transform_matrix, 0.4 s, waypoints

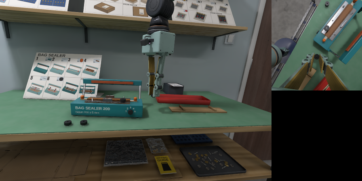R 378 -446 108, 0 0 -100, 39 -92 0, 22. Base. Camera 541 101 237, -14 -96 -23, -99 13 4
matrix: 0.923 0.385 -0.003 0.378 0.385 -0.923 -0.004 -0.446 -0.004 0.003 -1.000 0.108; gripper: 0.022
base: 0.000 0.000 0.000

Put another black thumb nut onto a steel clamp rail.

matrix: 0.541 0.841 0.000 0.423 0.841 -0.541 0.000 -0.440 0.000 0.000 -1.000 0.139; gripper: 0.017
base: -0.001 0.000 0.000
